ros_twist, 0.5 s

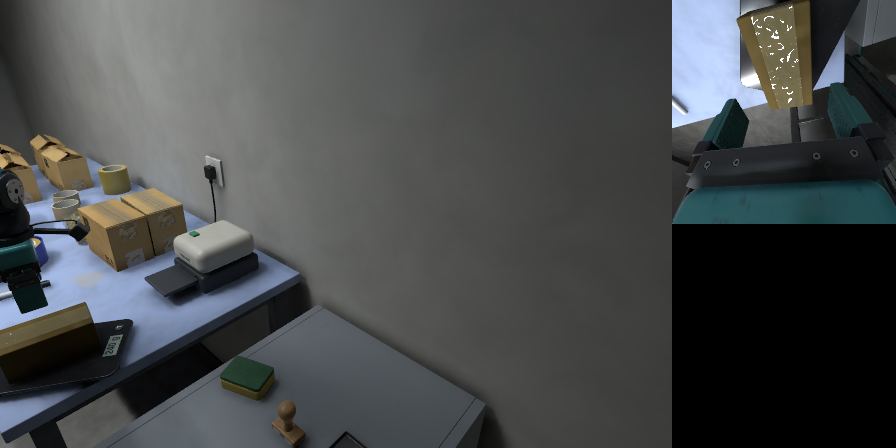R 463 166 169, 0 0 -100, -15 -99 0, 94. Camera 400 -646 584, 66 62 -43, 68 -73 0

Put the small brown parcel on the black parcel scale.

finished: true
